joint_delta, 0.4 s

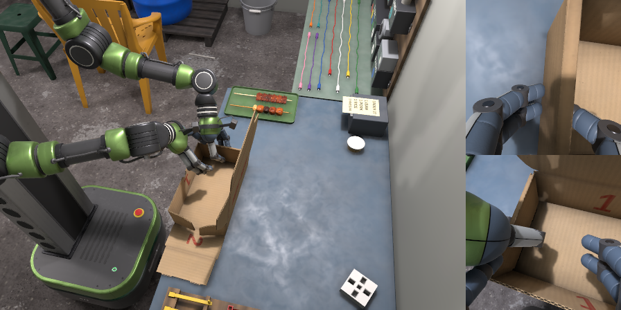R joints -27 4 86 44 -57 71, 545 72 866, 56 20 -80, 32 -95 -1, 87, tips 0 -54 145, 12 50 146, -12 50 147. L joints 1 11 71 51 -73 67, 585 130 802, 32 -14 -94, -6 -99 12, 6, tips 0 16 144, 12 -6 146, -12 -7 146. Torso joints 714. Base. Camera 797 -524 1684, -16 59 -79, 97 22 -4

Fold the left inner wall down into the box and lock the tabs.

R497508458495519484486t500506502i500500500m500500500 L501502500501496502494t500493497i500505498m500505498 T499 B500500500
